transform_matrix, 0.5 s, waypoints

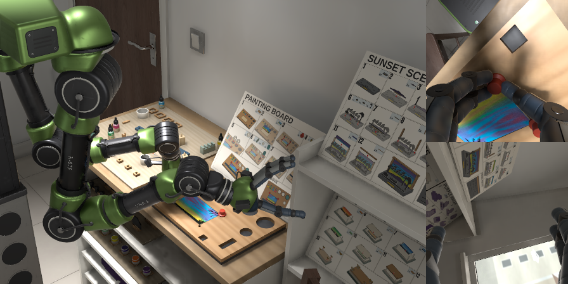R 396 -549 1197, 68 -69 24, -17 17 97, 126, tips 0 -75 146, 12 74 147, -12 74 147. L 421 -25 864, -14 -14 -98, 73 65 -20, 8, tips 0 13 143, 12 -14 147, -12 -12 147. Base. Camera -435 -1250 1952, 55 66 -51, 77 -64 1
right matrix: 0.716 -0.172 0.677 0.396 0.698 0.173 -0.695 -0.549 0.002 0.970 0.244 1.197; gripper: 0.126; thumb: 0.000 -0.075 0.146; index: 0.012 0.074 0.147; middle: -0.012 0.074 0.147
left matrix: -0.663 0.735 -0.144 0.421 0.749 0.648 -0.139 -0.025 -0.009 -0.200 -0.980 0.864; gripper: 0.008; thumb: 0.000 0.013 0.143; index: 0.012 -0.014 0.147; middle: -0.012 -0.012 0.147
base: 0.000 0.000 0.000

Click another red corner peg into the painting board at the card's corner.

right matrix: 0.718 -0.168 0.676 0.397 0.696 0.172 -0.697 -0.550 0.001 0.971 0.241 1.196
left matrix: -0.662 0.738 -0.131 0.418 0.749 0.647 -0.141 -0.025 -0.019 -0.192 -0.981 0.850; gripper: 0.000; thumb: 0.000 0.003 0.140; index: 0.012 -0.003 0.143; middle: -0.012 -0.001 0.143
